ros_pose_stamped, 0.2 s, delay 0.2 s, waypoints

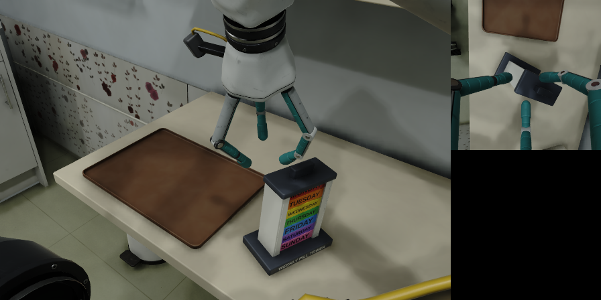R 456 -164 1042, 38 2 -93, 80 -51 31, 47, tips 0 -30 200, 26 15 200, -26 15 199. Camera 50 -319 1337, 72 39 -57, 50 -87 4
pose: {position: {x: 0.4556, y: -0.1640, z: 1.0423}, orientation: {x: 0.851, y: 0.489, z: 0.172, w: 0.084}}
gripper: {position: 0.0468}
thumb: {thumb_x: 0.0000, thumb_y: -0.0297, thumb_z: 0.1998}
index: {index_x: 0.0257, index_y: 0.0150, index_z: 0.1996}
middle: {middle_x: -0.0258, middle_y: 0.0151, middle_z: 0.1992}

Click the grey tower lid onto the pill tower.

pose: {position: {x: 0.4188, y: -0.1392, z: 1.0506}, orientation: {x: 0.837, y: 0.481, z: 0.248, w: 0.086}}
gripper: {position: 0.0495}
thumb: {thumb_x: 0.0000, thumb_y: -0.0313, thumb_z: 0.1998}
index: {index_x: 0.0272, index_y: 0.0158, index_z: 0.1996}
middle: {middle_x: -0.0270, middle_y: 0.0151, middle_z: 0.1992}
